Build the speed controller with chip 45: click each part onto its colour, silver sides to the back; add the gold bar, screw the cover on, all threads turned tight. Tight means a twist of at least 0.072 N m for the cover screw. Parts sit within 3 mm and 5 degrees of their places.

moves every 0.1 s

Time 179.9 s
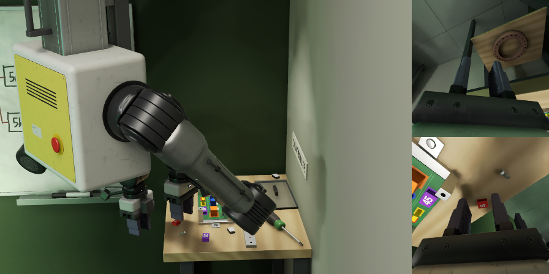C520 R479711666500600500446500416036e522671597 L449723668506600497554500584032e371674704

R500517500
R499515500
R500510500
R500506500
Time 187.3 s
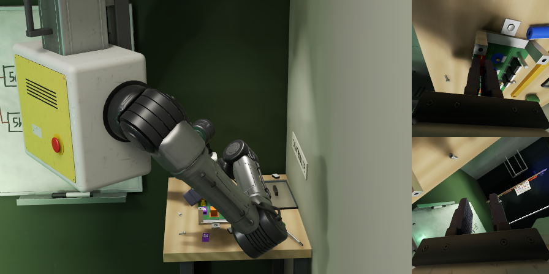C520 R484691652422561486489465407031e527675578 L493709704500600499600500503007e414658725

L501507501
hold
hold
hold
L500501500
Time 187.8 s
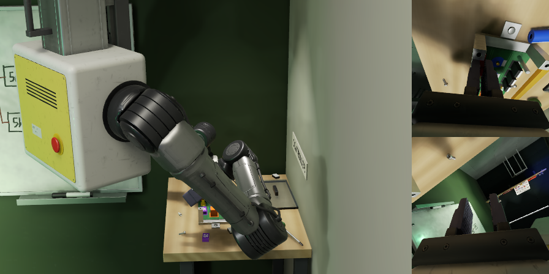C520 R484691651422561485490465407031e527675577 L494710705500600500600500503007e415658725

L500502500500499500500
L500505500
L500507500
L500508500
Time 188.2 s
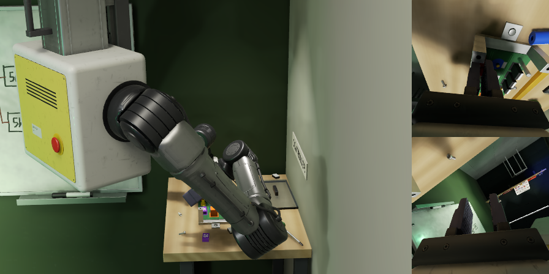C520 R484691651422561485490465407031e527675577 L494712705500600500600500503007e415659724

L500510500
L500512500
L499513500
L499514500500500500500
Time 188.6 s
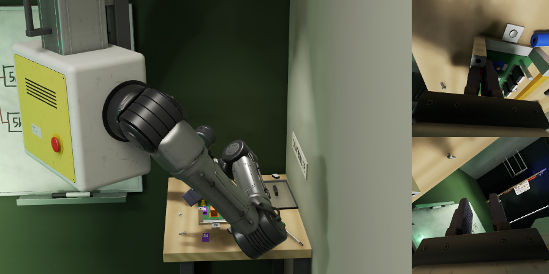C520 R484691651422561485490465407031e527675577 L494713705500600499600500503007e415659724

hold
L499511500
L499507500
L499503500
L500499500
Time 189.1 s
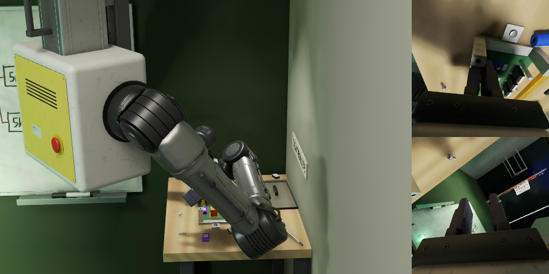C520 R484691651422561485490465407031e527675577 L494713705500600499600500503007e415659724

hold
L500498500
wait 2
L500498500500500500510
L500498500500500500508
hold
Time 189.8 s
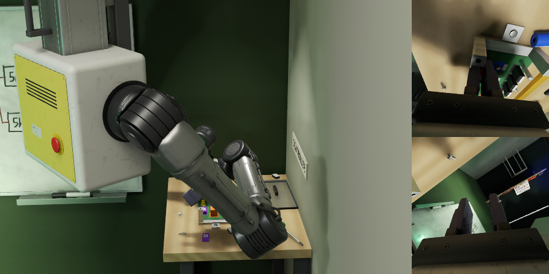C520 R484691651422561485490465407031e527675577 L494713705500600499600500503007e415659724

hold
hold
hold
R501502496 L500500500
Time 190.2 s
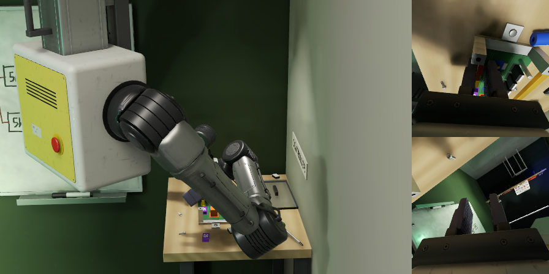C520 R484691651422561485490465407031e527675577 L494712705500600499600500503017e415659724

R501503489 L500497500
R503506477 L500491499
R504510463 L501484497
R505513453 L504478490500499500500
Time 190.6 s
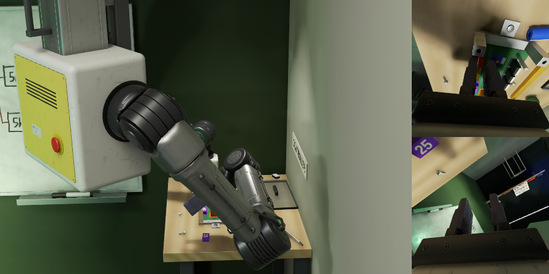C520 R485694640422561486489465407031e528676568 L494708704500600499600500503015e415658725

R505514448 L509475480500497500500
R505513448 L514477469500495500512
R505513450 L518481460500494500500
R504511458 L520487454500493500500
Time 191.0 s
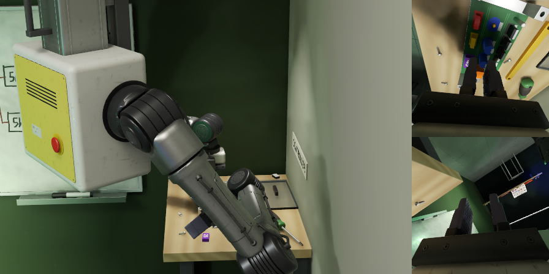C520 R487700619422561486489465407031e529676547 L500699690500600499599500511019e423659723

R503508470 L521494453500493501500
R502504483 L521502454500493501500
R501502494 L521508454500493500500
L520514455500493500500
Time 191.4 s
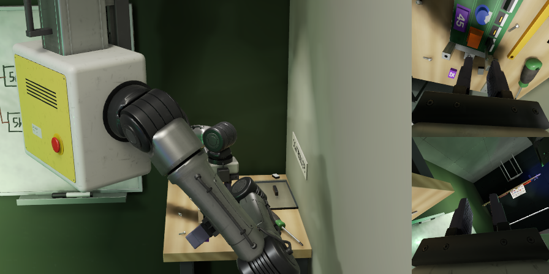C520 R487701613422561486490465407031e529674538 L508700670500600500598500521027e436664712

L519519456500493500500
R500500500 L515519463500494500500
L511516474500496499500
L506510486
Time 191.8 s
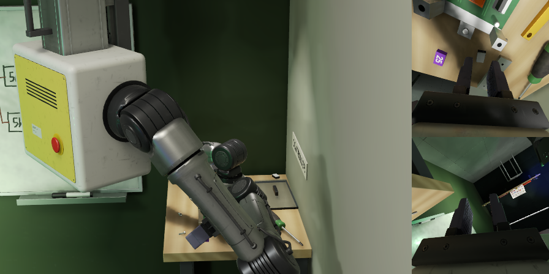C520 R487701613422561485490465407031e529674538 L514707657500600500596500528027e444669701

L502504495
L501500499500500500500
hold
L500500500
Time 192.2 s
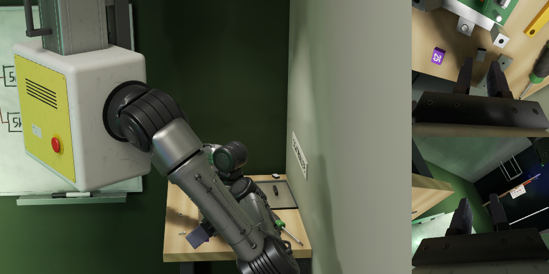C520 R487701613422561485490465407031e529674538 L514708656500600500596500528027e445669699

L500502500
L500506501
L500511501
L500516500
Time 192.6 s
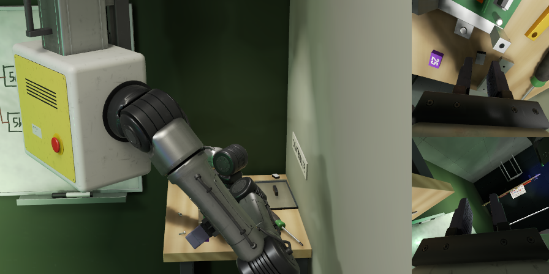C520 R487701613422561485490465407031e529674538 L514711656500600500596500528027e444670699

L500518500
L501517500500501500500
L501513500
L501508500
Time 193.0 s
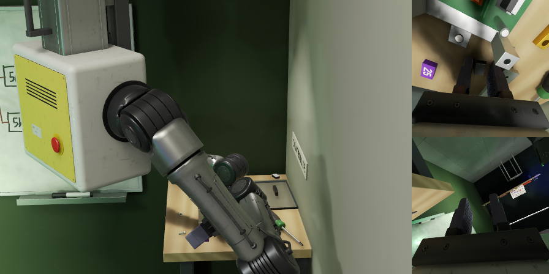C520 R487701613422561485490465407031e529674538 L514717656500600500596500527027e443671697

L500504500
hold
hold
L500500500500500500483
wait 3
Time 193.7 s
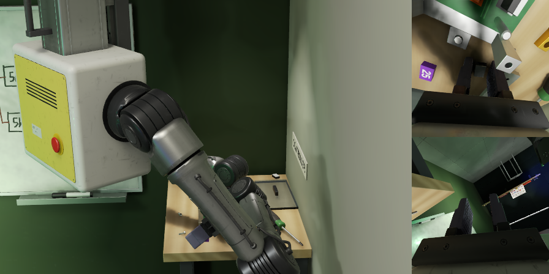C520 R487701613422561485490465407031e529674538 L514718656500600500596500527026e443672697

hold
hold
hold
hold
L500498498
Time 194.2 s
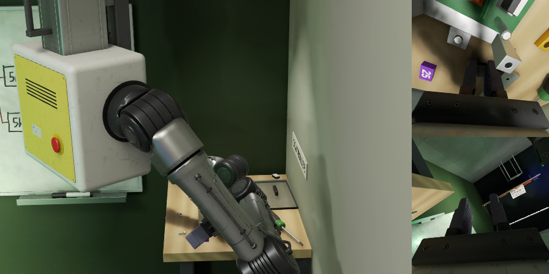C520 R487701613422561485490465407031e529674538 L514718656500600500596500527015e443672697

L500496496
L500497493500499500500
L499499491
L499502492500499500500
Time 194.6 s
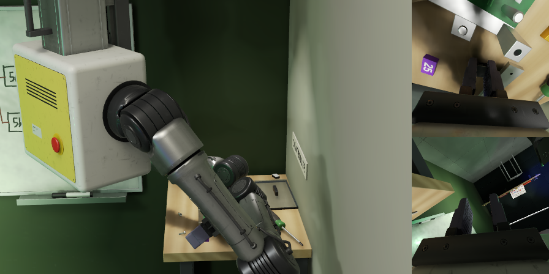C520 R487701613422561485490465407031e529674538 L514717653500600500596500528015e444672696

L499503496
L500503500
hold
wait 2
L500500500500500500513
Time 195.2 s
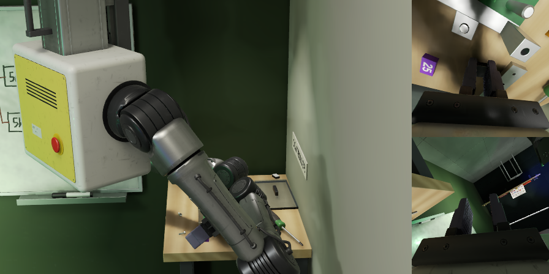C520 R487701613422561485490465407031e529674538 L514718653500600500596500529015e444673695

hold
hold
hold
hold
hold
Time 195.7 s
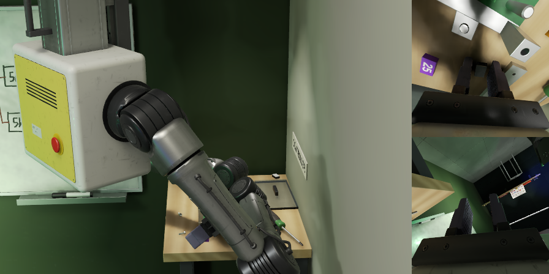C520 R487701613422561485490465407031e529674538 L514718653500600500596500529028e444673695

L500498500
L500495500
L499488503
L498481507
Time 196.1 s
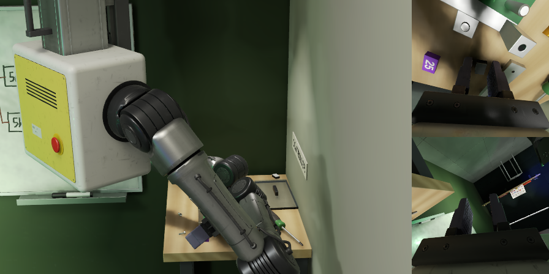C520 R487701613422561485490465407031e529674538 L514715653500600500596500529028e444672696

L497479511500500500504
L496483512
L497489509
hold
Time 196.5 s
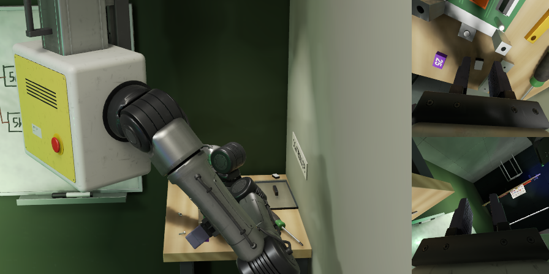C520 R487701613422561486490465407031e529674538 L512708658500600500596500529032e443670700

L500499500
hold
hold
L500500500
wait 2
